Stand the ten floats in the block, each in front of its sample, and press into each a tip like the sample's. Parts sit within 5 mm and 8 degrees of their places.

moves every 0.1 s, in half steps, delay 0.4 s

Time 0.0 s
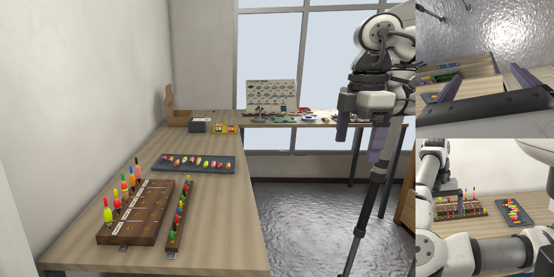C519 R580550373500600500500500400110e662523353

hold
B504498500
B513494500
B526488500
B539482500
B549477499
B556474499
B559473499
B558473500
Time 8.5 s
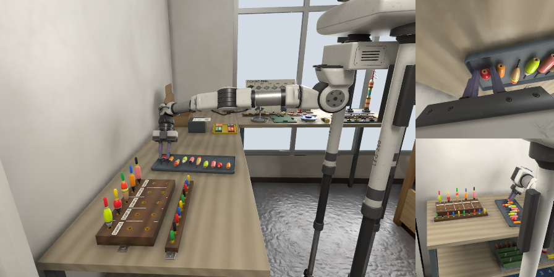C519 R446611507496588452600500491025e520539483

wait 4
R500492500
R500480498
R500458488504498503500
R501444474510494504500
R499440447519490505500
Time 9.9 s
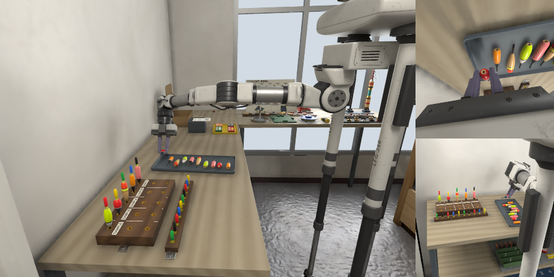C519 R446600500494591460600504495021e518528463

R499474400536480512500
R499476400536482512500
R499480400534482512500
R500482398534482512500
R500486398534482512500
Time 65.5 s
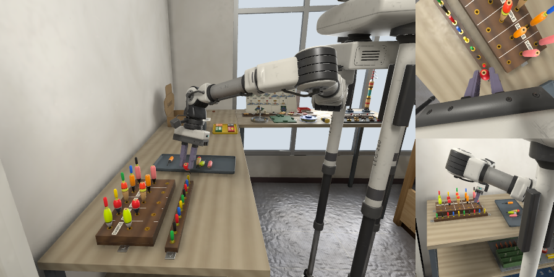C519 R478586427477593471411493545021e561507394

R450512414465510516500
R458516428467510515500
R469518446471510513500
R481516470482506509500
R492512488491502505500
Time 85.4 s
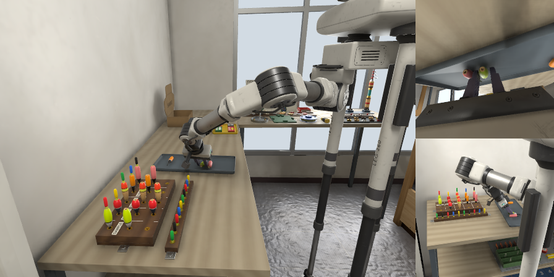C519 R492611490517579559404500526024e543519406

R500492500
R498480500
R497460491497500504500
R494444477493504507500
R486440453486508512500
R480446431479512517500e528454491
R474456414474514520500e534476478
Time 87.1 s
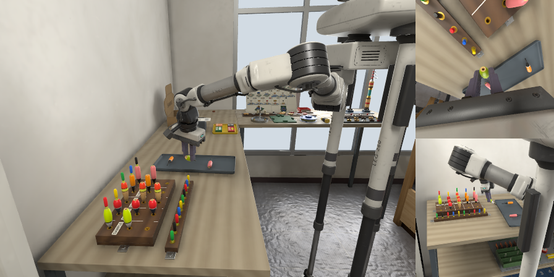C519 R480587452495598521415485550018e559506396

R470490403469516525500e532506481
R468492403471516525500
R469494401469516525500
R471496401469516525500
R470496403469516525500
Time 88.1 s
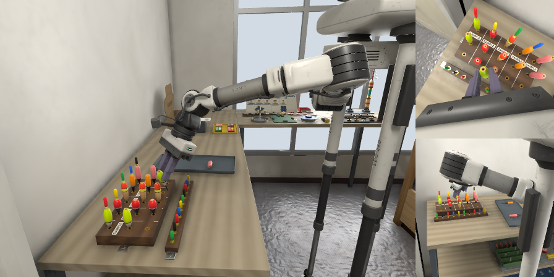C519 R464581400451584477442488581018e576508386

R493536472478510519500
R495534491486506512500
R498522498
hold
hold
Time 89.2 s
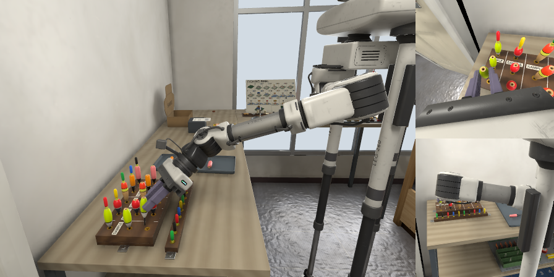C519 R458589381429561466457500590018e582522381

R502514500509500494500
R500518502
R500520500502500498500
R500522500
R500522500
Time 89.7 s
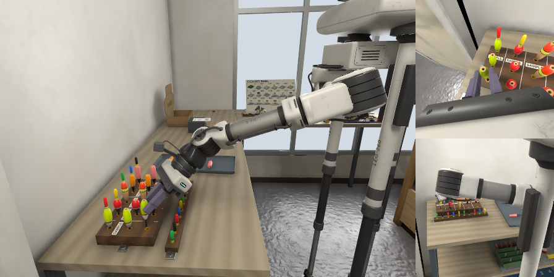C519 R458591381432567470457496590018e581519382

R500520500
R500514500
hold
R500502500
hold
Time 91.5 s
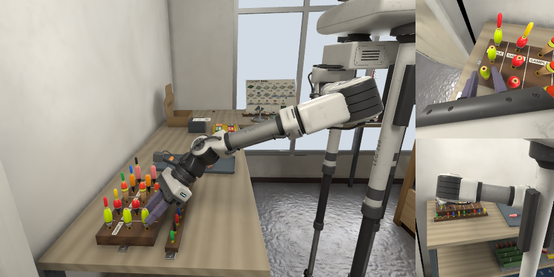C519 R459597381432568471457495590030e581523381

R524470583482530475500e484432522
R507480601479536470500e463456524
R493486608477540468500e447482523
R487488609476540465500e437496523
R487488607476540465500e430500528
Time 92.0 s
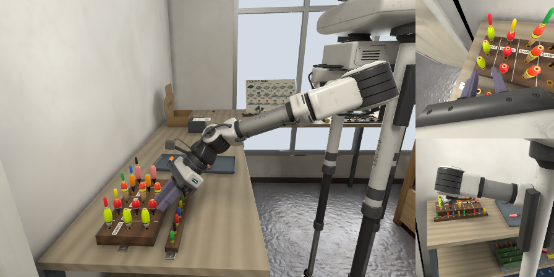C519 R467591388434569472463502593030e585514381

R487490607477540468500e426490538
R487490607477540468500e424500539
R485488607475540467500e418500549
R485488607475540467500
R485488607475540469500
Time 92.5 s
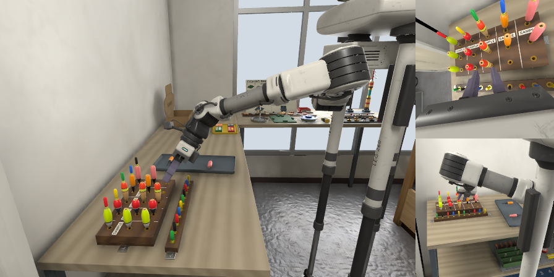C519 R466587415447581477500527596025e572508388

R487488607477540470500e417510569
R487488607477538468500e418520573
R488490605477538468500
R485488607475540469500
R488486605475540469500
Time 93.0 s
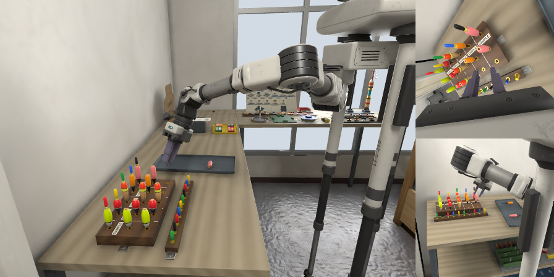C519 R463584442463589474542541581025e552506402

R488486605475540467500
R488488605475540467500
R485492607475540469500
R485500607477538470500
R488512605477538470500e467526640
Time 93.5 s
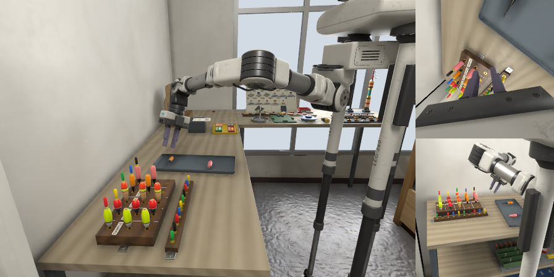C519 R460580472479591464580537548025e530508431

R487530597475540469500
R489552583475540469500
R492572556480534474500
R495582528487524481500
R497578508492514490500
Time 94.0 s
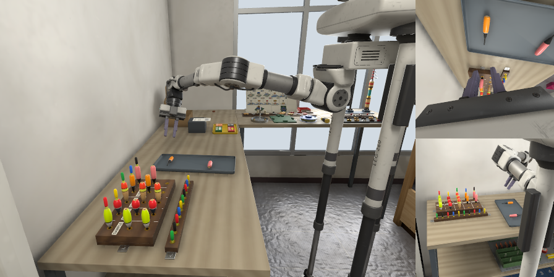C519 R457580496489587451597520514025e521513458

R500566500
R500546500
R500524500
R500510500
hold
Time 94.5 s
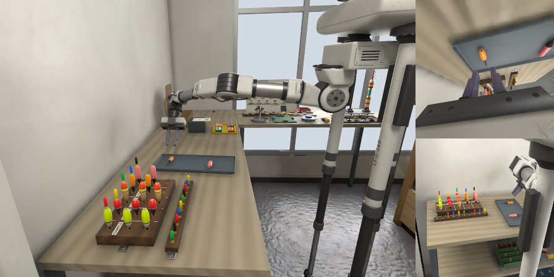C519 R455599509492580440599500487025e519529481

hold
hold
hold
hold
R499510494
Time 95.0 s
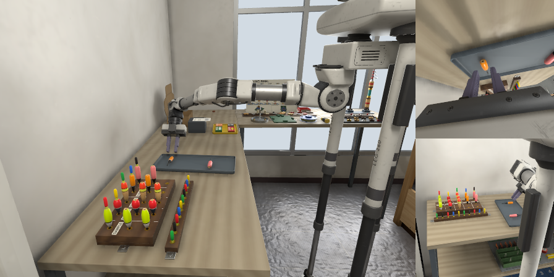C519 R455604509492580440599500487025e519531481

R499520484500498500500
R496530475
R496532475
R497526481
R500516488
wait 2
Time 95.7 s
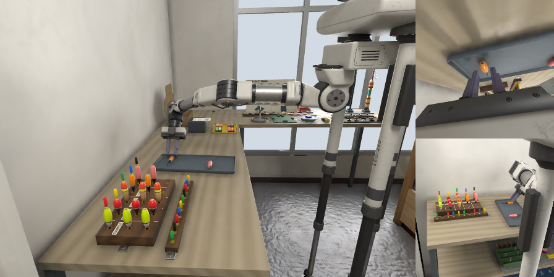C519 R455608505492580440599500488025e519533479

hold
R500500502500500500486
hold
R500500500
hold
hold
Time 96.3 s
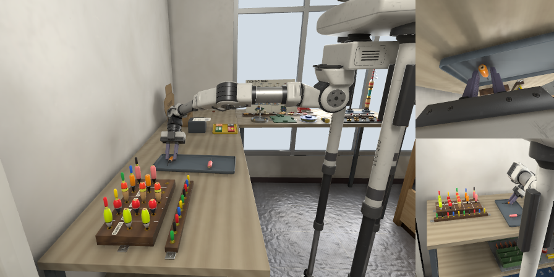C519 R455611503492580440599500488025e519534478

hold
hold
hold
hold
hold
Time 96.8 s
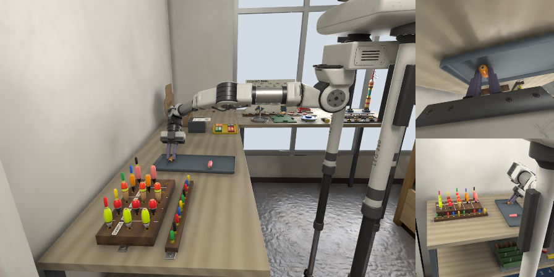C519 R455611503492580440599500488015e519534478

R500492500
R500482500502500500500
R500462498508496503500
R501452496513492506500
R500454490521486510500
R501472484528482513500
R503484474532480514500
R505490462534480516500
R505492450534478516500
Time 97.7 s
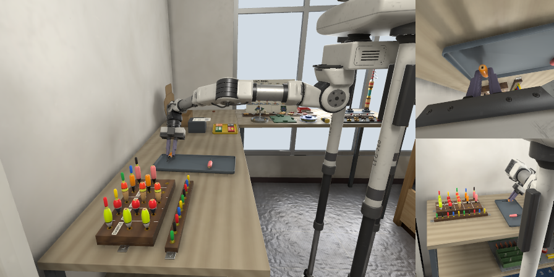C519 R455603503492583445600504491015e518527470

R507490438534478516500
R507488426532480516500
R509486416532480516500
R508484408532480514500
R509484404534480516500
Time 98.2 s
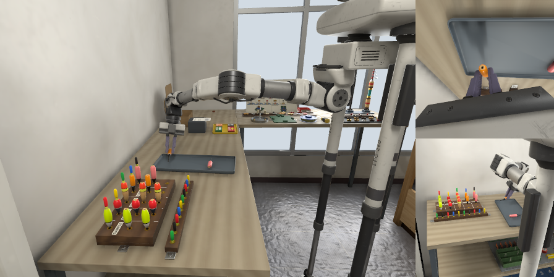C519 R455599494487594469598517512015e522521444

R509484400534480516500
R509484400532480516500
R507482400532480516500
R507482402532480516500
R509484402534480516500
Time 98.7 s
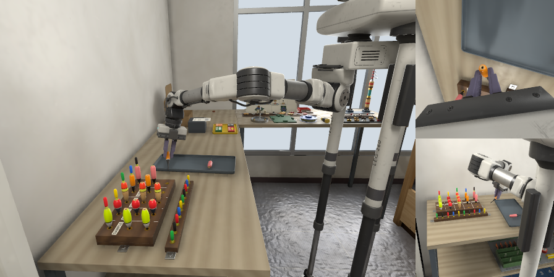C519 R458595471477597494591524535015e538519412

R508484408534480516500
R507486416532480516500
R507488424532480516500
R505490436532480516500
R503490446531480518500
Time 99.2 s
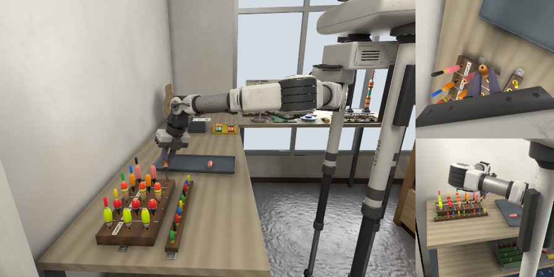C519 R460591446463591516579522557015e561525390

R503494460531480518500
R503498472532480516500
R501504484532480516500
R500510490530482515500
R501512496520488512500
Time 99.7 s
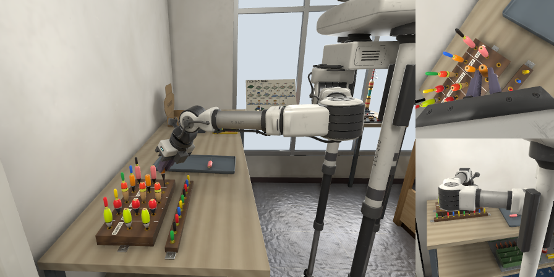C519 R461588429446578532564514575015e579538381

R500508498511494506500
hold
hold
hold
hold
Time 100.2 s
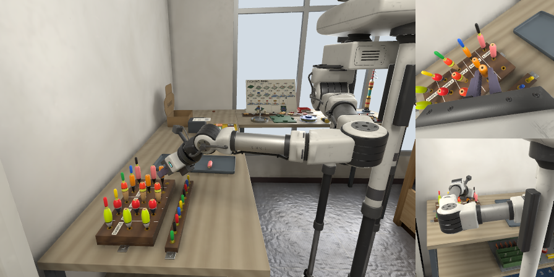C519 R461589426433563540552502585015e587549380

hold
R498506500
R498512500
R498518502
R500520500
R500524500
R500524500
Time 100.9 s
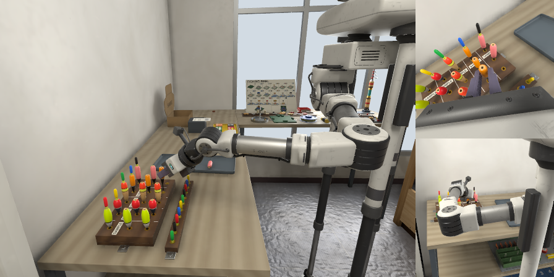C519 R461590426432562540552501586015e588550380

R500520500
R500512500
R500506500
R500502500
hold
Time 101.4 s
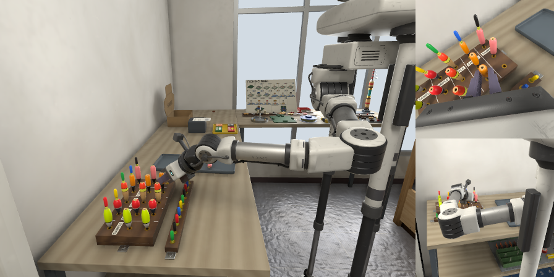C519 R461595426432562540552501586015e588553380

hold
R500500500500500500512
hold
hold
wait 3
R504498499
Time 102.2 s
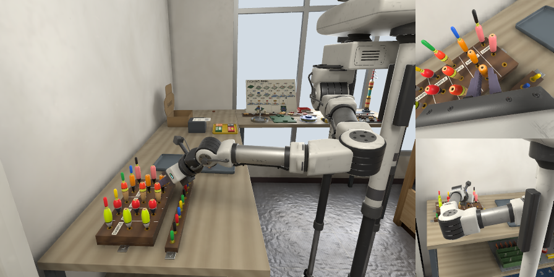C519 R461597426432562540552501586015e588554380

R511494494500500498500
R520488487503494494500
R531482483506488487500
R533484485509482481500
R523488494512478476500
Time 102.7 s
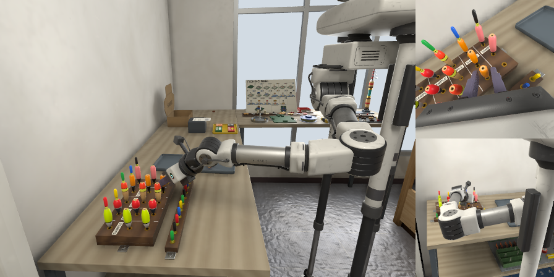C519 R461597426433562540552501586027e588554380

R513498504513474472500
R510502514513472470500
R510504522515472472500e477472502
R514502527515474472500
R518504534515474470500
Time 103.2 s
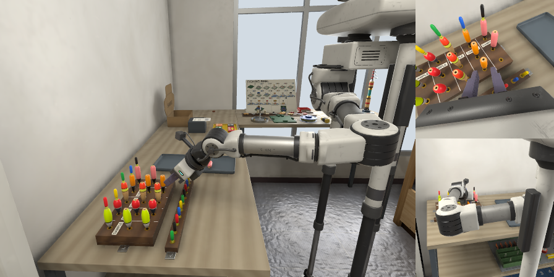C519 R468593423437569536538487592027e592547378

R521504540513474470500
R524506547513472472500
R525506553513472472500
R530508558515474472500
R531506564515474472500
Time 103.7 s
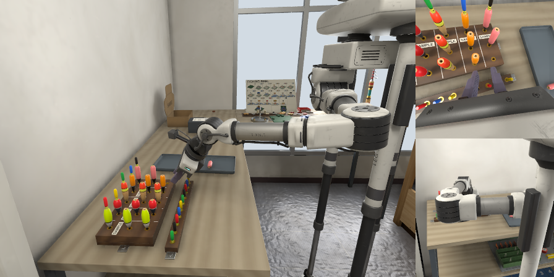C519 R471594429448579531510469595027e586539379

R535508567515474470500
R536508571515474470500
R536508571515472470500
R536508571513472470500
R534508571513474472500
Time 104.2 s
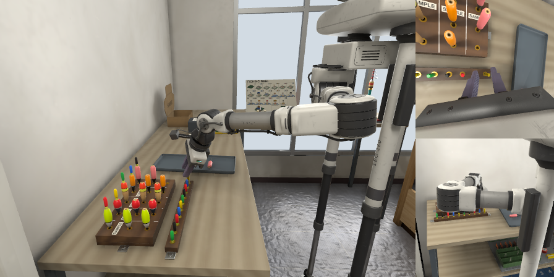C519 R480596446463588531476459588027e578531381

R535506569515474472500
R533506567515474472500
R530506562515474470500
R529506556515474470500
R526506551515472470500
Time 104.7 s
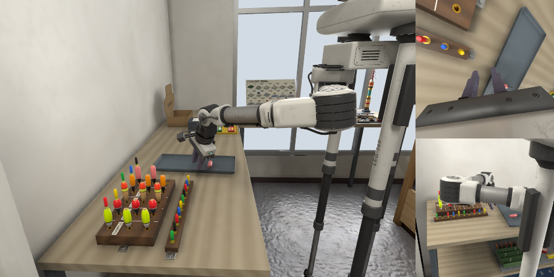C519 R489598463478591535445459573027e569529385

R523504545513474472500
R520504538513474472500
R515504531513474472500
R512502524515472472500
R509502518515474472500
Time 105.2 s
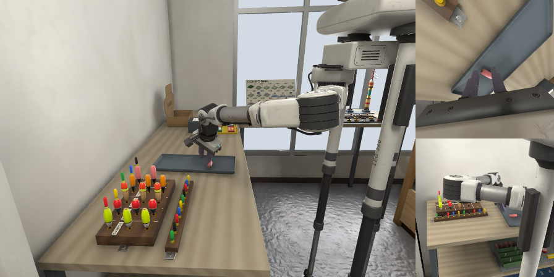C519 R496599477492590543421468552027e562531389

R508504514515474470500
R505510509513474472500
R503516505513474472500
R502518502512478478500
R500514502508486487500
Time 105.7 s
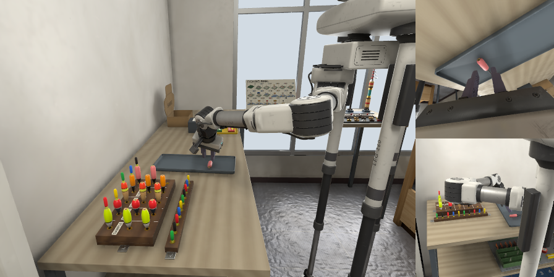C519 R499600483502585552406484531027e561534390

R500508500503494494500
hold
hold
hold
hold
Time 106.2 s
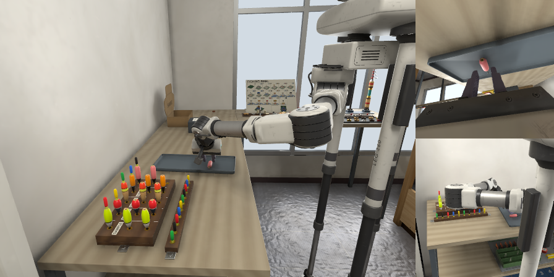C519 R500604484508579561401500512027e561540390

hold
R501510508500498500500
R501520516e495514503
R504530523e488524510
R504532525e486522512
R502526521e488510508
R500516512
R499506504
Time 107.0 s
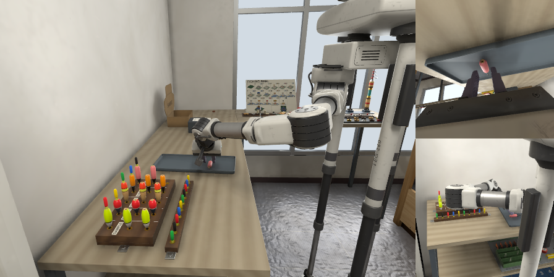C519 R500606486507579561401500512027e560541390

hold
hold
R500500500500500500485
hold
hold
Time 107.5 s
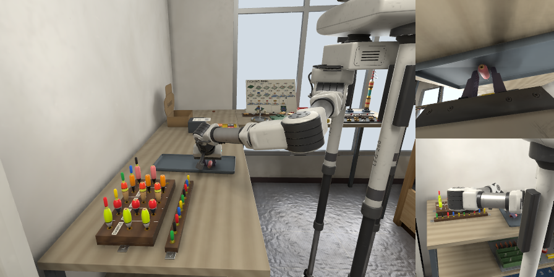C519 R500611490507579561401500512027e558544392

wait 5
R500492500
R500480500
R500462498496500501500
R498450498489502504500
R495456493478506508500
